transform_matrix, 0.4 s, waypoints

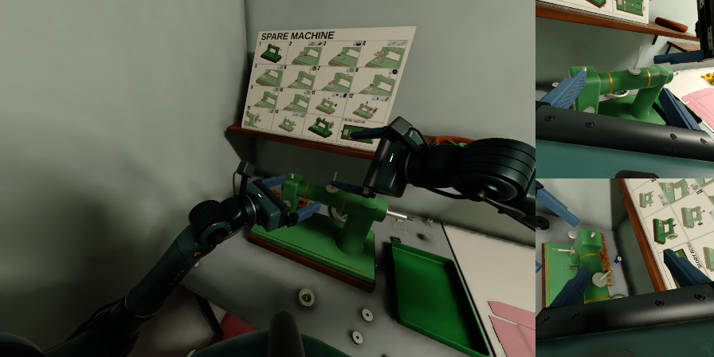R 479 -148 1139, 77 50 -40, 60 -34 72, 110. L 445 -39 1066, 61 -78 -14, -78 -62 1, 110. Base. Head 4 36. Camera 116 6 1344, 80 6 -59, 7 -100 0
right matrix: -0.224 0.603 0.766 0.479 0.794 -0.343 0.502 -0.148 0.565 0.721 -0.402 1.139; gripper: 0.110
left matrix: 0.094 -0.784 0.614 0.445 -0.108 -0.621 -0.776 -0.039 0.990 0.007 -0.143 1.066; gripper: 0.110
base: 0.000 0.000 0.000
head: 0.072 0.633

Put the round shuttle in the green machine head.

right matrix: -0.224 0.603 0.766 0.479 0.794 -0.343 0.502 -0.148 0.565 0.721 -0.402 1.138
left matrix: 0.179 -0.857 0.482 0.392 -0.369 -0.513 -0.775 -0.057 0.912 -0.039 -0.408 1.000; gripper: 0.056
base: -0.001 0.000 0.000
